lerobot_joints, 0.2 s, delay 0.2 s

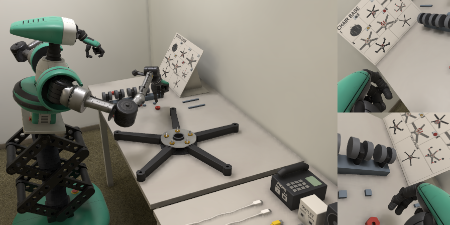R joints 79 34 -64 95 67 -66 7, 584 -24 77, 1 1 -100, 66 75 1, 45, tips 15 17 125, 24 77 125, 6 77 125, -10 40 67, -22 39 60. L joints 112 123 -80 124 104 -70 -14, 356 462 182, 1 1 -100, -97 26 -1, 21, tips 17 -22 107, 17 -72 108, 7 -44 75, -9 -40 66, -22 -39 60. Torso joints 165. Base. Camera -22 -1784 954, 31 83 -46, 93 -37 -3
{"right_j1.pos": 79.5, "right_j2.pos": 33.6, "right_j3.pos": -63.6, "right_j4.pos": 95.4, "right_j5.pos": 66.8, "right_j6.pos": -66.3, "right_j7.pos": 6.6, "right_grip.pos": 47, "right_thumb_x.pos": 15.0, "right_thumb_y.pos": 16.8, "right_thumb_z.pos": 124.5, "right_index_x.pos": 23.7, "right_index_y.pos": 76.6, "right_index_z.pos": 125.4, "right_middle_x.pos": 6.4, "right_middle_y.pos": 77.1, "right_middle_z.pos": 125.4, "right_ring_x.pos": -10.0, "right_ring_y.pos": 40.0, "right_ring_z.pos": 66.5, "right_little_x.pos": -21.5, "right_little_y.pos": 39.0, "right_little_z.pos": 60.0, "left_j1.pos": 111.5, "left_j2.pos": 122.8, "left_j3.pos": -80.0, "left_j4.pos": 124.2, "left_j5.pos": 103.7, "left_j6.pos": -69.8, "left_j7.pos": -13.5, "left_grip.pos": 22, "left_thumb_x.pos": 17.0, "left_thumb_y.pos": -21.8, "left_thumb_z.pos": 106.8, "left_index_x.pos": 16.9, "left_index_y.pos": -71.6, "left_index_z.pos": 107.9, "left_middle_x.pos": 6.6, "left_middle_y.pos": -44.0, "left_middle_z.pos": 74.8, "left_ring_x.pos": -9.5, "left_ring_y.pos": -40.3, "left_ring_z.pos": 65.7, "left_little_x.pos": -21.6, "left_little_y.pos": -39.1, "left_little_z.pos": 59.8, "t1.pos": 164.9, "forward.pos": 0.0, "left.pos": 0.0, "turn_left.pos": 0.0}

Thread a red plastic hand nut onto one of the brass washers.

{"right_j1.pos": 78.8, "right_j2.pos": 33.6, "right_j3.pos": -63.8, "right_j4.pos": 95.2, "right_j5.pos": 66.3, "right_j6.pos": -65.5, "right_j7.pos": 6.6, "right_grip.pos": 47, "right_thumb_x.pos": 15.2, "right_thumb_y.pos": 16.7, "right_thumb_z.pos": 124.6, "right_index_x.pos": 23.7, "right_index_y.pos": 76.1, "right_index_z.pos": 125.7, "right_middle_x.pos": 6.3, "right_middle_y.pos": 77.1, "right_middle_z.pos": 125.3, "right_ring_x.pos": -10.0, "right_ring_y.pos": 40.0, "right_ring_z.pos": 66.8, "right_little_x.pos": -21.2, "right_little_y.pos": 38.8, "right_little_z.pos": 60.3, "left_j1.pos": 111.5, "left_j2.pos": 122.8, "left_j3.pos": -80.0, "left_j4.pos": 124.2, "left_j5.pos": 103.7, "left_j6.pos": -69.8, "left_j7.pos": -13.5, "left_grip.pos": 22, "left_thumb_x.pos": 16.5, "left_thumb_y.pos": -22.4, "left_thumb_z.pos": 107.2, "left_index_x.pos": 16.7, "left_index_y.pos": -71.0, "left_index_z.pos": 107.7, "left_middle_x.pos": 6.0, "left_middle_y.pos": -43.7, "left_middle_z.pos": 74.5, "left_ring_x.pos": -9.5, "left_ring_y.pos": -39.6, "left_ring_z.pos": 65.4, "left_little_x.pos": -21.3, "left_little_y.pos": -39.2, "left_little_z.pos": 59.2, "t1.pos": 164.9, "forward.pos": 0.1, "left.pos": 0.1, "turn_left.pos": 0.0}
